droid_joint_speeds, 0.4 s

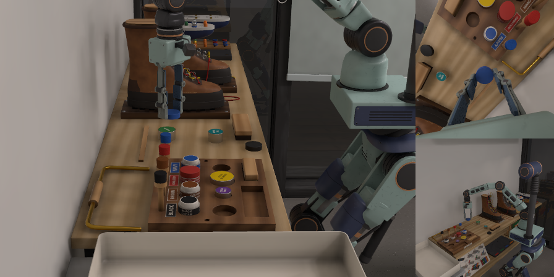R joints -12 44 21 69 -15 70 71, 585 247 151, 0 0 -100, 62 78 0, 45. Torso joints 331. Base. Camera 536 1825 687, -3 -93 -37, -100 3 1

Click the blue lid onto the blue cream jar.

[-0.33, 0.06, 0.06, -0.04, -0.06, 0.00, 0.38, 0.75, 0.000, 0.000, 0.000, 0.000]
